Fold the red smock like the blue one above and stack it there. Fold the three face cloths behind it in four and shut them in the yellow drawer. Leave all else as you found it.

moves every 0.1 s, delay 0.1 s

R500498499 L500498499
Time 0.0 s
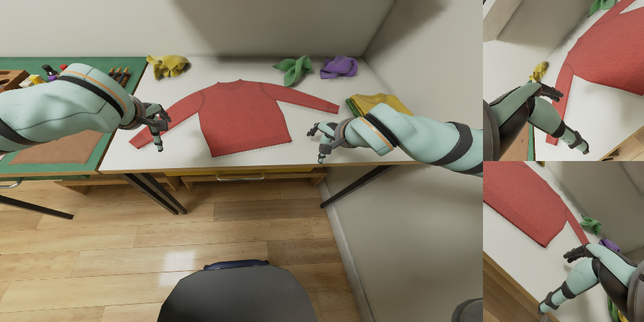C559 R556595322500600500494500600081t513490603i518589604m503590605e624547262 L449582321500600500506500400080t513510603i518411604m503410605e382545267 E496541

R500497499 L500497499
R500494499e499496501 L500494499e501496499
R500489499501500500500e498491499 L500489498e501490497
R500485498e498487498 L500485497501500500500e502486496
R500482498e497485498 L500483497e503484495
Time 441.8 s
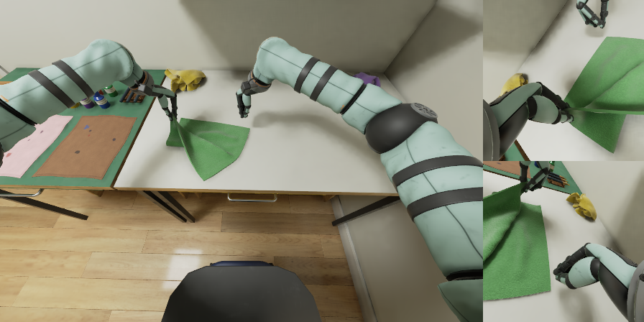C558 R502595356500596472446524581000t511538603i519542605m503542606e569552297 L441595354500596472451475416000t512466606i519457606m503458606e392547282 E500541

R500514513497501500500 L500512511497500500500
R500513511497501499500 L500510510498500500500
R501510508498501499500 L500508508498500501500
R501504504t500501499 L501504504
hold
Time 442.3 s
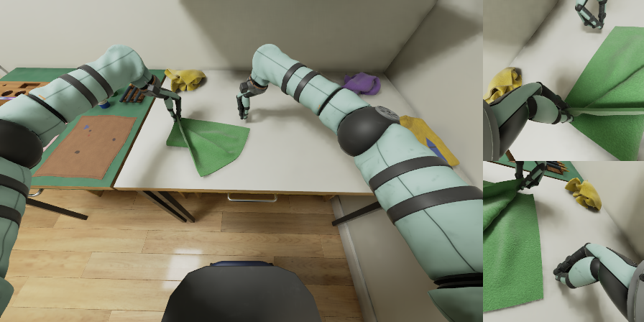C558 R501602362500594465448530580000t511538603i519542605m503542606e556554298 L441602360500594466451470418000t512466606i519457606m503458606e401551288 E500541

hold
R501498497
hold
hold
R499491493503501500500t500499500i500501500m500501500
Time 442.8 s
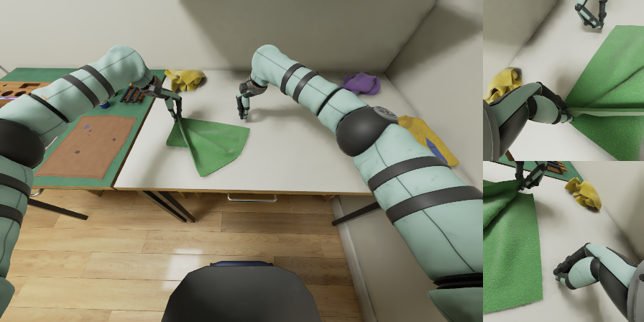C558 R501603363500594466448529580000t511538602i519542605m503542606e556554298 L441602360500594466451470418000t512466606i519457606m503458606e401551288 E500541

R496484487505502500500t500492501i501507502m499508501
R495480483508502500500t499482501i501517502m499516501
R494478481510502500500t499479501i501519501m499516501
R492478479511502500500t500484501i500517500m501514500
R490479478511503500500i499510498m501508499
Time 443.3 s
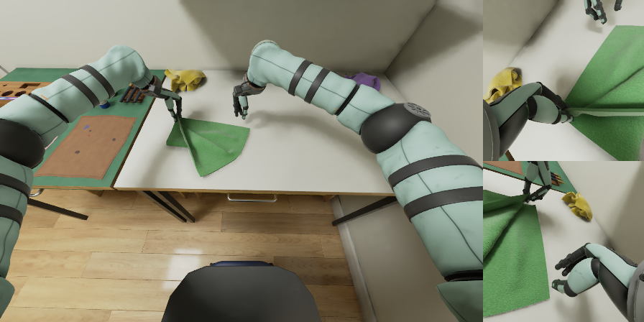C558 R498594356500598480451517586023t510521604i520557608m502556607e566552298 L441602360500594466451470418000t512466606i519457606m503458606e401551288 E500541

R488482477508504500500t501497500i499503498m501504499
R487488475505505499500
R486493474503506499500t501500500i499499499
R484496473502507500500i499499500
R483497472502508500500t501501501
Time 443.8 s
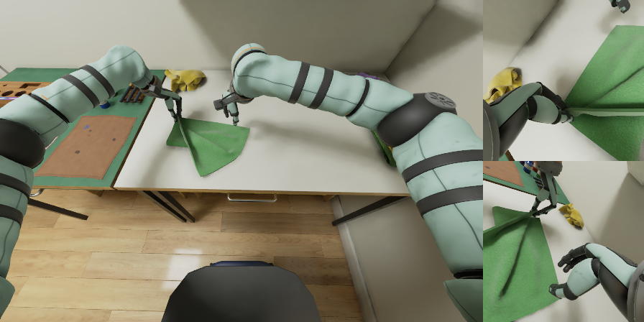C558 R491588343499600493460506591033t511516604i519562606m503562606e571547298 L441602360500594466451470418000t512466606i519457606m503458606e401551288 E500541

R483498472502508499500i499499500m501499500
R483498473502507499500t501501500
R483498473502507500500t501501500
R484500473502508500500
R484502473502508500500
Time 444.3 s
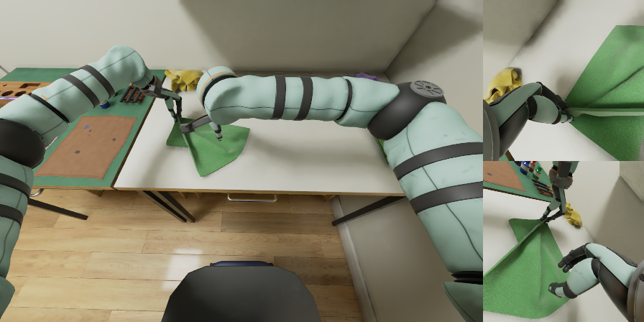C558 R481587329499600498474502597031t512517604i518561606m504561605e563543299 L441602360500594466451470418000t512466606i519457606m503458606e401551288 E500541

R485507475502507500500
R487511477501507500500
R490515479500507500500
R492519482500506500500
R494522487500504500500
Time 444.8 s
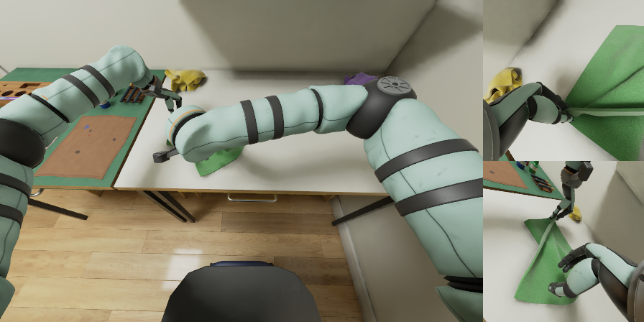C558 R473594316499600500488500599031t513518604i518561606m504561605e552542299 L441602360500594466451470418000t512466606i519457606m503458606e402551288 E500541

R497523491500502500500
R499521494500501500500
R500517496
R501509498
hold
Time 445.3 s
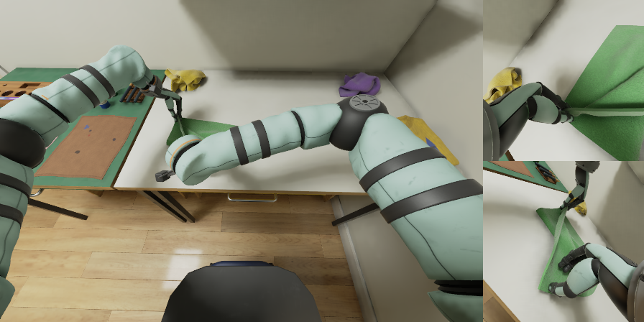C558 R472606313500600500491500600031t513518604i518561606m504561605e547549298 L441602360500594466451470418000t512466606i519457606m503458606e402551288 E500541

hold
hold
hold
R501499499
R501500499
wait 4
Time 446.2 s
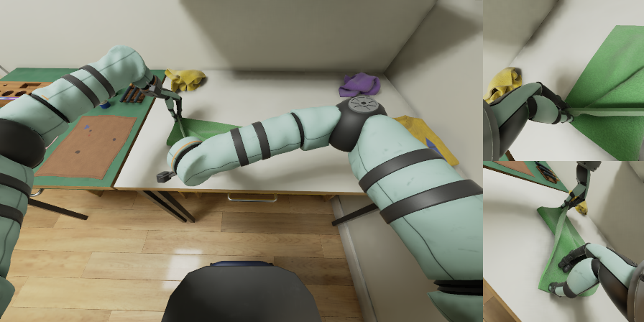C558 R472607313500600500491500600031t513518605i518561606m504561605e547549298 L441602360500594466451470418000t512466606i519457606m503458606e402551288 E500541

hold
Rt500505500i500494500m500495500
R501500498
Ri500493500m500495500
Rt500505500i500493500m500495500
Ri500493500m500495500
Rt500504500i500492499m500495500
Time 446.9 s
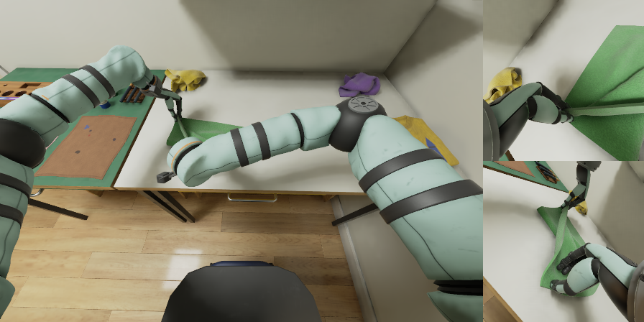C558 R472607313500600500491500600017t513524605i518553606m504553605e547550298 L441602360500594466451470418000t512466606i519457606m503458606e402551288 E500541

R500500499t500505500i500492499m500495500
Rt500505500i500492499m500495500
R501500499t500505500i500493500m500495500
Rt500506500i500493499m500495500
Rt500507500i500492498m500495500
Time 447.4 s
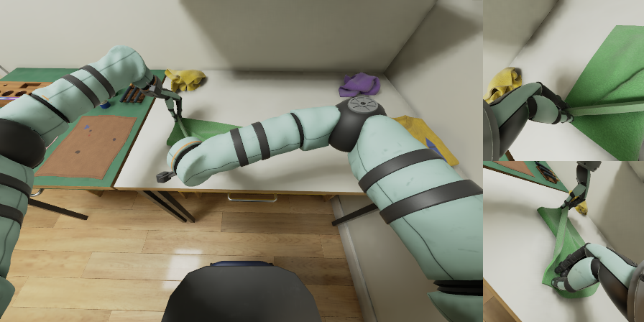C558 R471607313500600500491500600007t512527605i518546607m504547605e547550298 L441602360500594466451470418000t512466606i519457606m503458606e402551289 E500541

Rt500508500i500492498m500495500
Rt501508499i499497499m500495500
Rt501504498m500494499
R501501499t501515496i498492497m500496498
Rt504530487i498483492m500491495
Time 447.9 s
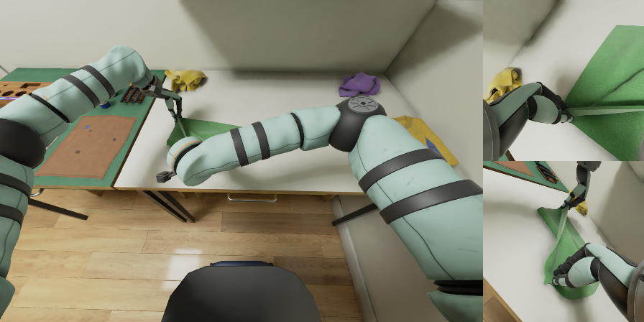C558 R471607313500600500491500600000t512530606i518541605m504542606e547550298 L441602360500594466451470418000t512466606i519457606m503458606e402551289 E500541

Rt506542475i497476484m501487491
R501500499t508542471i496475483m501487491
Rt509535474
Rt508532476i497482486
R501499499t507530477i497481486
R501500499t507530478
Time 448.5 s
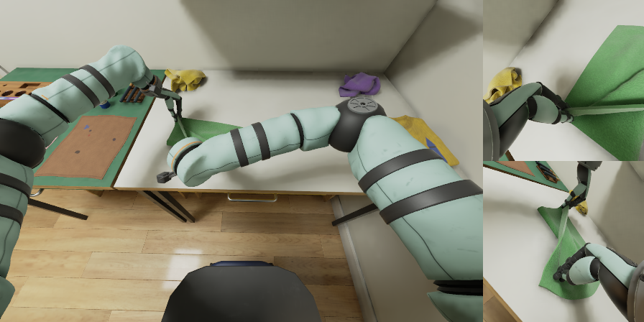C558 R472607313500600500491500600000t511546601i517532601m504540604e547550298 L441602360500594466451470418000t512466606i519457606m503458606e402551288 E500541

hold
hold
hold
R501500499
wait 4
R500500498
hold
R501500499
hold
hold
R501495500
R502491500
R502487500
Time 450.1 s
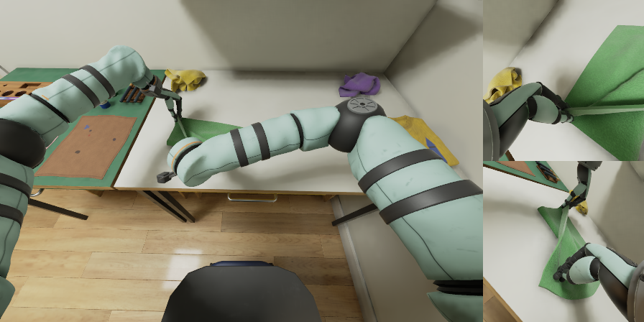C558 R471607313500600500491500600000t511547600i517533602m504540604e547550298 L441602360500594466451470418000t512466606i519457606m503458606e402551288 E500541

R503484501
R503484501
R502484501
R502485501t505520487i498489493m501491495
R502488501
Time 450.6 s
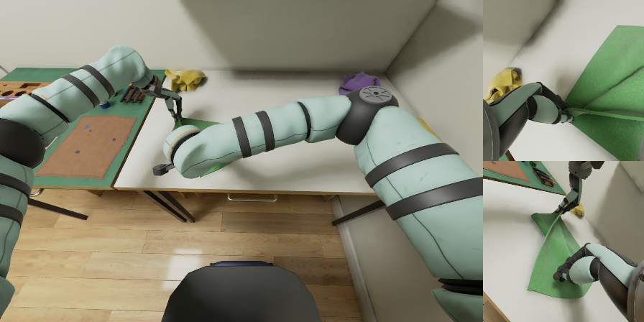C558 R472599314499600500491500600000t511547600i517533602m504540604e549544299 L441602360500594466451470418000t512466606i519457606m503458606e402551288 E500541

R502493500t504518489i499490493m501492495
Rt503511495i500494495m501495497
R501498499t503507498i500496496m501496498
Rt502503501i501500498m501497499
Rt501498502i503503501m500499500
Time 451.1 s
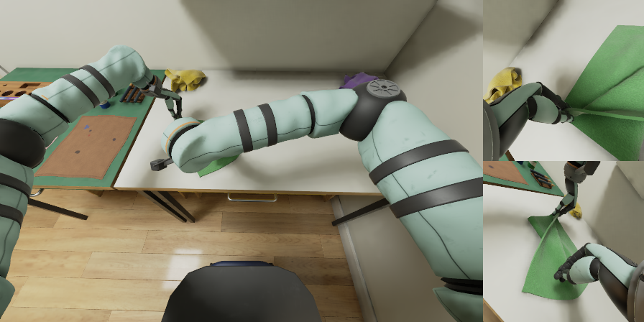C558 R473597315500600500491500600000t510546601i516534601m502540605e549543299 L441602360500594466451470418000t512466606i519457606m503458606e402551288 E500541

Rt500494502i504506502m501500500
Rt499490503i503506503m500501501
Rt498490503
Rt497490503i502504502
Ri502503502
Rm500501500
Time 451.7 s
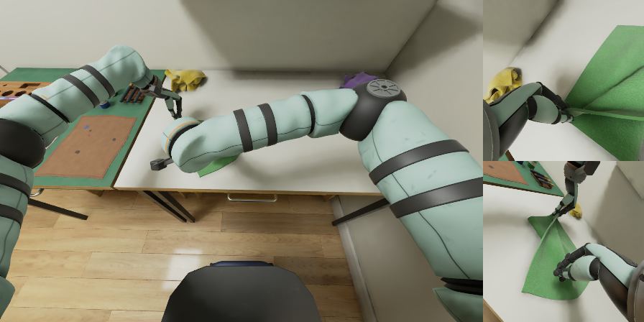C558 R473597315500600500491500600000t512545603i520539603m502541606e549543299 L441602360500594466451470418000t512466606i519457606m503458606e402551288 E500541

Ri503502501
Rt496488503i502505502m500505501
Rt496478504i502516503m499515502
Rt496470503i502525502m498525501
Rt497470501i500524500m499522500
Rt500481499i498517499m501515499
Rt501490499m502508499
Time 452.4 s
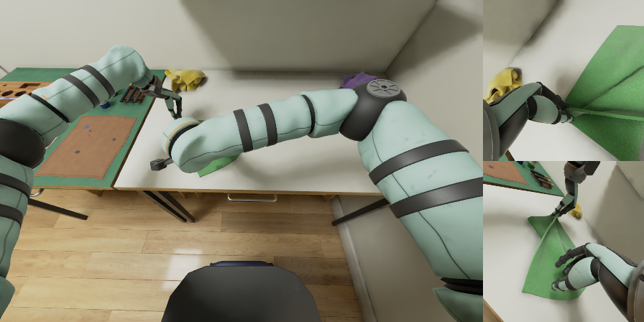C558 R473597315500600500491500600029t508520607i523561606m501561607e549543299 L441602360500594466451470418000t512466606i519457606m503458606e402551288 E500541

Rt502496499i498503500
Ri498501500
Rt502499499i498500500
Ri498500500
hold
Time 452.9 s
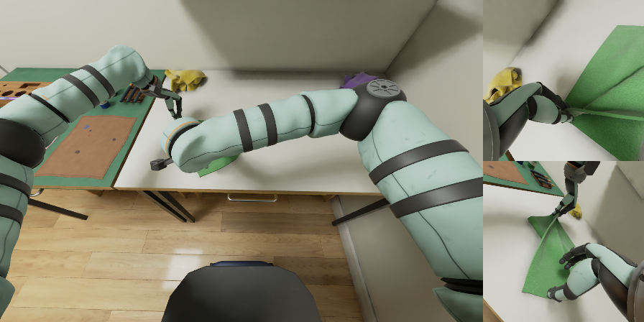C558 R473597315500600500491500600047t511510605i519569605m503569606e549543299 L441602360500594466451470418000t512466606i519457606m503458606e402551288 E500541

Rt501500500
Rt501500500
Rt502500500i499500500
hold
Rt501500500
hold
R500502499
R500506499500501500500
R500509499
R499510499500502500500
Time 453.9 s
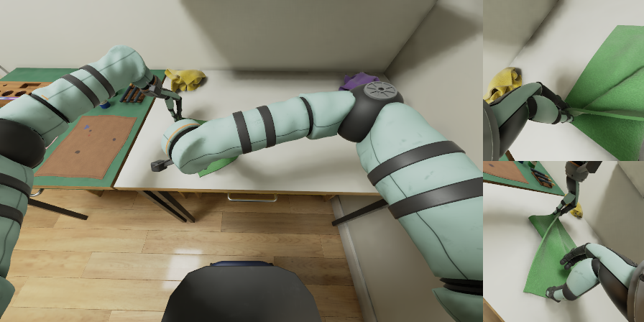C558 R472598315500600500492500600047t513510605i518569605m503569606e549544298 L441602360500594466451470418000t512466606i519457606m503458606e402551288 E500541

R499511499500502500500
R499512499500502500500
R499511499500502500500
R499509499
R500505498
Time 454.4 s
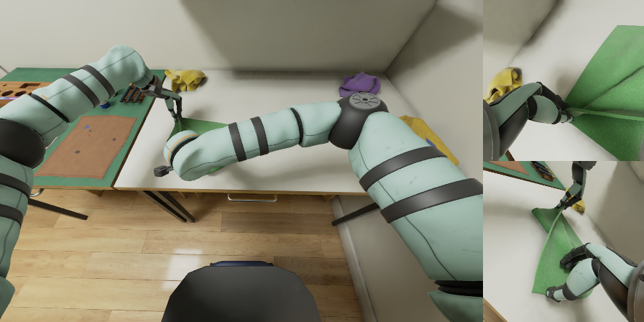C558 R472605315500600500495500600047t513510605i518569605m503569606e546548298 L441602360500594466451470418000t512466606i519457606m503458606e402551288 E500541

hold
R501500499500501500500m501499500
hold
hold
Ri500500501m500499500
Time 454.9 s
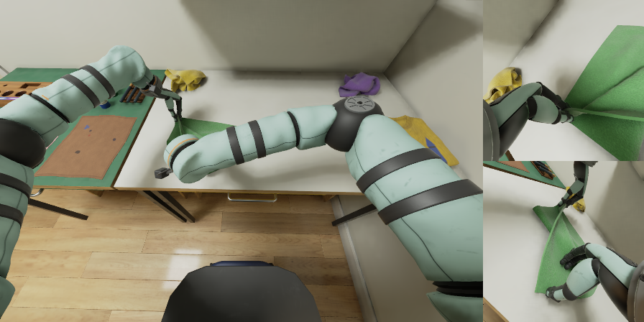C558 R471607315500600500496500600047t513509605i518569605m504569605e546549298 L441602360500594466451470418000t512466606i519457606m503458606e402551288 E500541

R501500499
R501501499
hold
Rm500499500
Rt500501500
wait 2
Rt500504500i500496500m500496500
Rt500509500i500491500m500490500
R501501499t500512500i500488500m500488500
Rt500512500i500488500m500489500
Rt500506500i500493499m500495500
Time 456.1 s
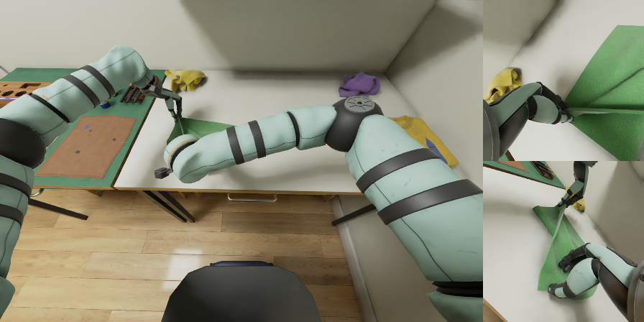C558 R471607315500600500496500600027t512519605i518559606m503558605e546549298 L441602360500594466451470418000t512466606i519457606m503458606e402551289 E500541

Rt500504500i500495499m500496500
Rt501502499i500495499m500499500
Rt502518494i499486496m500494498
Rt504531487i499478492m500490496
Rt503529487i499480491m500490496
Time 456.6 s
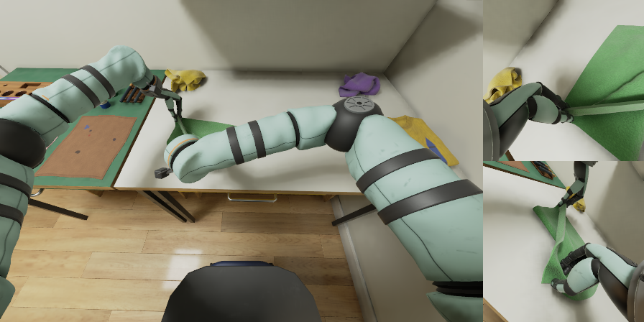C558 R471607315500600500496500600009t513530602i517550604m503553604e546549298 L441602360500594466451470418000t512466606i519457606m503458606e402551289 E500541

R501500498t502517492i500486494m500494498 L500498499
R501500498t502511496i500490497m501497500
R501501498t501506498i502493498m501498500
Rt500503500i500494499m500499501
Rt500501500i500496499
Rt500499501i500497500
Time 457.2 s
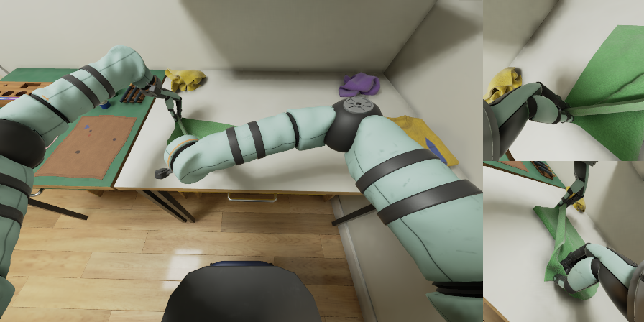C558 R471607315500600500496500600004t514532602i518548604m504550604e545549298 L441602360500594466451470418000t512466606i519457606m503458606e401551289 E500541

R501502499t499498501
Ri500498500m500500501
Rt500498501i500499500
R501501498
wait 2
Rt500499500
Rt500507498i500494498m500498499
Rt502520491i499485494m500493497
Rt504532482i498477488m501489495
Rt505535478i498475486m501488494
Ri498475485m501488494
Rt505535477
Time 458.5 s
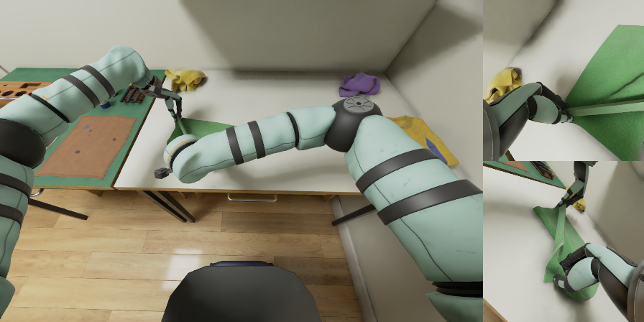C558 R471607315500600500496500600002t513532603i518546604m504547604e545549298 L441602360500594466451470418000t512466606i519457606m503458606e402551289 E500541

Ri498474485m500487494
Rt505535477
hold
Rt505536477i498474485
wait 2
R502494499
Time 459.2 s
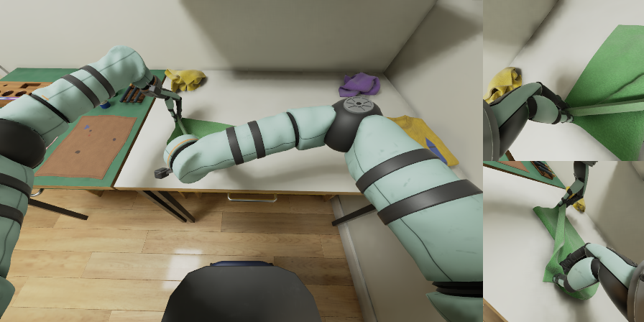C558 R471607315500600500496500600001t514532603i518546605m508546604e545549298 L441602360500594466451470418000t512466606i519457606m503458606e402551289 E500541

R503489499i498473484
R503486500
R502484499
R502484499t505537476m497487493
R502485500
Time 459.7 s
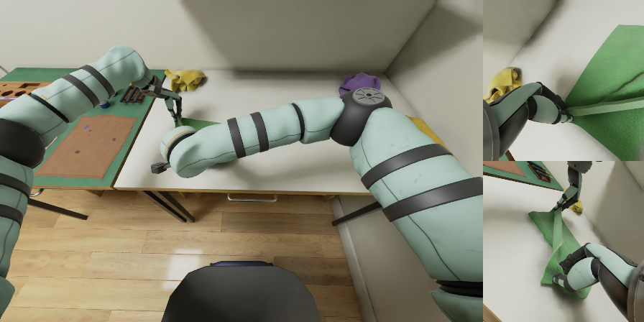C558 R472601315500600500496500600001t514532603i518545605m507546604e546546298 L441602360500594466451470418000t512466606i519457606m503458606e402551288 E500541

R502490499
R501496499t506538476i498473484
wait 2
Ri498472483m504487493
R503498500
R507496503500503501500m504486493 L502496499
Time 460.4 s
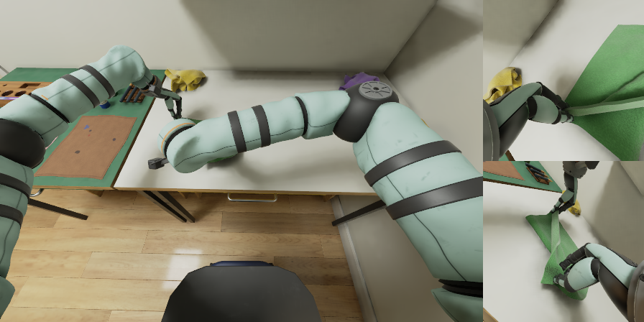C558 R472598316500600500496500600001t513531604i517545605m500546604e547543298 L441602360500594466451470418000t512466606i519457606m503458606e402551288 E500541

R511493507499506502500 L503495499
R513492509498509502500 L503494499499500500500
R515492511498511502500t506539475 L503493499
R516491512498511502500 L503493499
R517490512498511503500 L504493499
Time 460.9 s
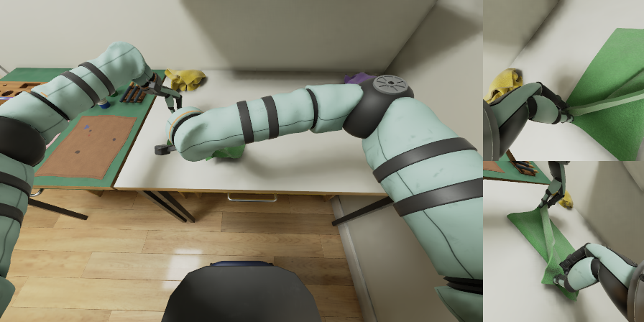C558 R477596320497600498509502600001t512531604i517545605m502546605e551541299 L442600360500594465451469418000t512466606i519457606m503458606e402550289 E500541

R517490513499511503500 L504493499
R516490513499511502500 L504493499
R516491513498511502500 L504493499
R515494514498512502500 L503495500
R515496515497512502500 L503497500
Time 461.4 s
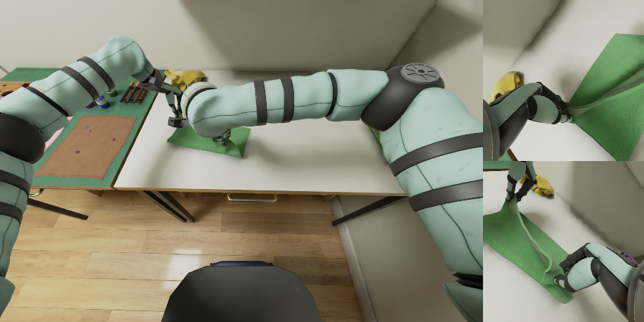C558 R486591328491600496530507595001t512531604i517544605m502546605e557537299 L444597361500594465451470418000t512466606i519457606m503458606e403549289 E500541

R514498515496513503500m502485492 L504498501
R513500516497513503500 L504499502
R512502516497513503500 L503500502
R512503516496513503500 L503502501
R512504516496513503500 L502503501
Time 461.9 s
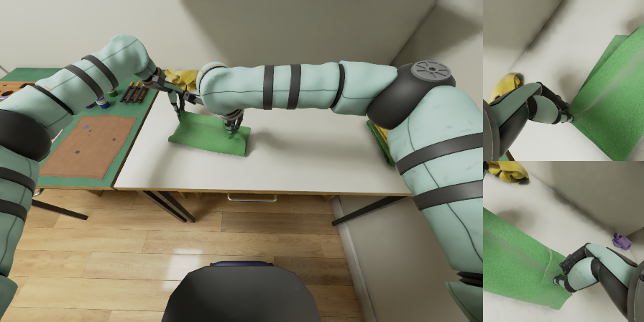C558 R493592338484598491554516583001t511531604i517543605m505546605e559537299 L445598362500594465451469418000t512466606i519457606m503458606e406549291 E500541

R511505515496513503500 L501503501
R510507514496513503500 L501504501
R509510512496512504500 L501504501
R509511511495512505500 L501504500
R509511511495512505500 L501503500
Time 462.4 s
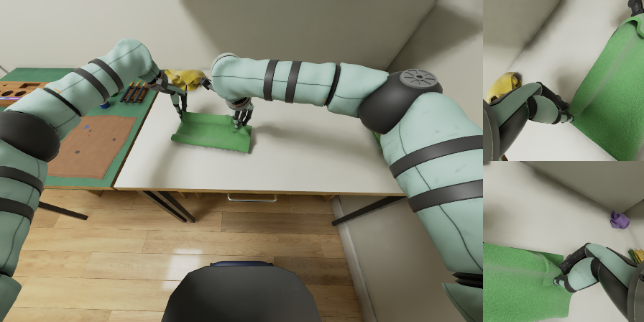C558 R498597346474596488571527565001t510530604i517542604m505546605e558541299 L446601364500594465451469418000t512466606i519457606m503458606e408551291 E500541

R508510510496511504500 L501503500
R507508508497509503500 L500503500
R505506505498506502500 L500501500
R504502502t509541474
hold
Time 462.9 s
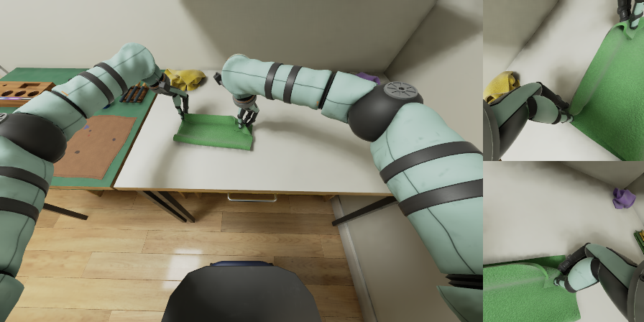C558 R500602351466593486578536551001t510530604i517542604m505546605e556544299 L446603364500594465451470418000t512466606i519457606m503458606e409552292 E500541

hold
L499499498
hold
hold
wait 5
R502500499 L500500496
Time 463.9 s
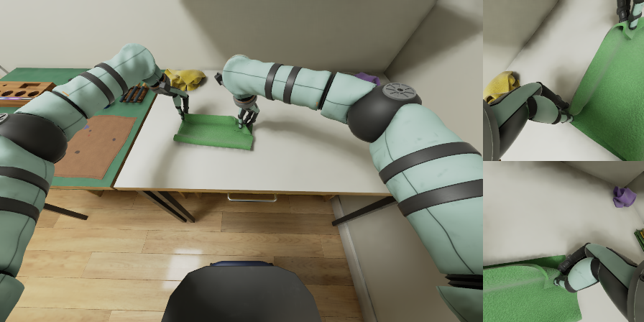C558 R501602351466593486578536551001t510530604i517542604m505546605e556544299 L446603364500594465451470418000t512466606i519457606m503458606e409552292 E500541

R502501500 L501501494
R503501500 L502502494
R503501499 L502502494
R502502499 L502502494
R502502500 L501502494
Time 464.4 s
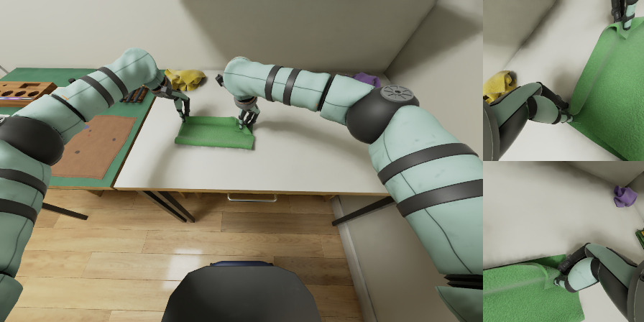C558 R501603352466593486578536551001t510530604i517542604m505546605e556545299 L447605362500594465451470418000t512466606i519457606m503458606e407553291 E500541

hold
R501499498 L500499497500500500500
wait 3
Rt508539477i498477486m499486492 Lt503475490i497516493m501507496
Rt506525488i499490494m499496496 Lt502488495i498505497m501499498
Rt503498500i500512501m499512500 Lt501507499i499489500m500486500
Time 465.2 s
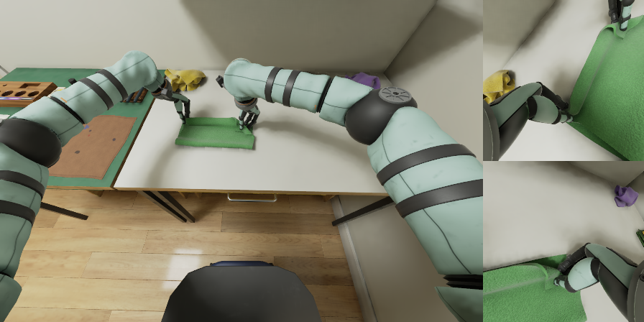C558 R501604352466593486578536551001t510530604i517542604m504546605e556546299 L447605361500594465451470418000t511466606i518457606m503458606e406553290 E500541

Rt503481501i500521501m499520500 Lt502518499i500481500m501479500
Rt504478500i502526500m499519500 Lt502520498i500479499m500481499
R501498498500500501500t502480500m499513500 Lt501516499i500484498m500489500
Rt501492500i501508500m500505500 Lt500507500i500490499
Rt500499500 Lt500501500
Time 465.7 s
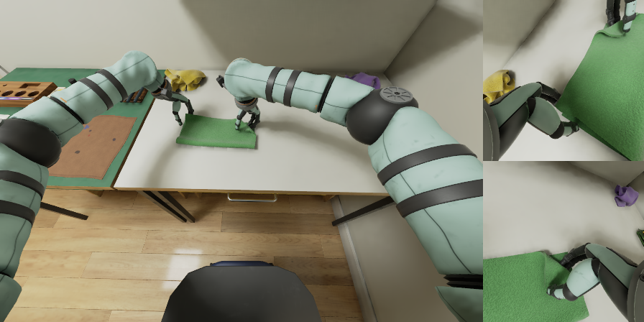C558 R501604352466593486578537551044t513511604i518568605m503567605e556546299 L447605361500594465451470418036t513485604i518437605m503436605e406553290 E500541

Li499496500
hold
Ri499499500
L501499499
Li500499501m501500500
hold
Lm501499500
Li501499501
hold
Ri501500500 Lm499500500
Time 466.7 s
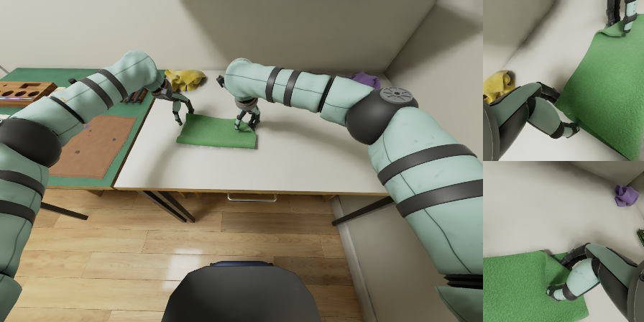C558 R501604352466593486578537551043t513511604i517567605m503567605e556546299 L447605361500594466451470418037t513485604i518435605m504436605e406553290 E500541

Li500499500
hold
Rm500501501 Li500499500
R502499500
R504498501 L499498500
R507497502m500502500 L497496502
R509496503 L496495503i500499500
R509496503 L496493503i500500499
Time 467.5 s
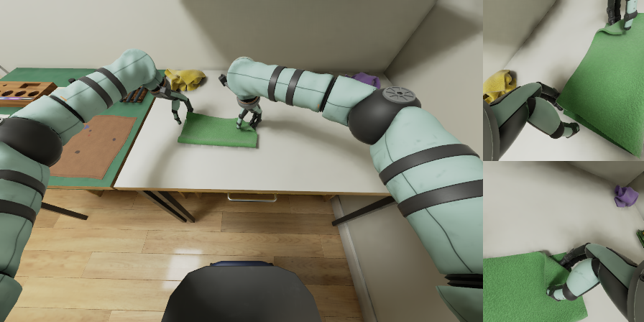C558 R504604353466593486578537551043t513511604i518567605m503568606e558546299 L446604362500594465451470418037t513485604i518435606m503436605e407553291 E500541

R509494503 L496491503i500501500
R510492503m500499500 L495490502
R509491502 L496490501
R508490501 L496489500
R508489501 L496489500
